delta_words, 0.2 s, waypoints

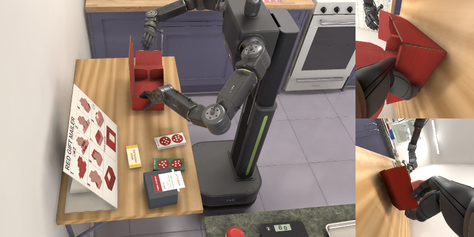R -111 1105 1570, -39 67 -63, 32 -54 -77, 27, tips 12 20 104, 18 59 105, 3 59 105, -11 59 102, -23 61 92. L -91 1180 1195, -50 86 -12, 14 -5 -99, 4, tips 12 -33 102, 18 -49 103, 4 -50 103, -11 -51 102, -23 -52 92. Base. Camera 1200, 4 72 69, 100 -5 0

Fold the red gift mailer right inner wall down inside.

R right 1 down 32 near 23 tipaway 0 close 1t500501500i500500501m500500500r500500500l500501500 L right 1 down 4 tipaway 0 close 4t507480491i500508497m500504498r500504499l500500500 B500500500
